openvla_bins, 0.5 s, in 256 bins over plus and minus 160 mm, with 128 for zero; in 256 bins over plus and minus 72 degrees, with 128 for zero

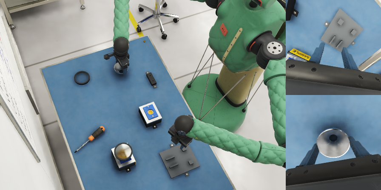R -127 -164 2070, -5 50 87, -49 -77 41, 81. L 170 235 1716, -5 50 87, 71 62 -32, 48. Base. Camera 1766, 5 -50 -87

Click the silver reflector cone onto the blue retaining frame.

142 133 93 128 128 128 174 128 127 128 128 128 128 112 128 128 128
